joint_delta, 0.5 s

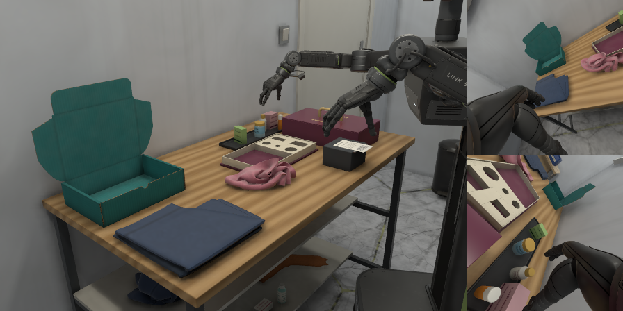R joints 68 60 -63 73 90 -57 -50, 620 -399 945, 21 -23 -95, 64 77 -4, 81, tips 13 -11 103, 20 89 104, 5 90 105, -9 33 56, -18 33 50. L joints -66 68 95 125 90 -81 14, 345 452 1087, 0 0 -100, -100 0 0, 81, tips 13 10 103, 18 -89 104, 3 -90 105, -11 -90 102, -24 -88 86. Torso joints 700. Base. Camera 420 1355 1376, 19 -91 -36, -98 -20 -3

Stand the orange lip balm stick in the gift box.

R467540558472590423611500t500500500m500500500r500500500l500500500 L500501501499500499501500 B500500500
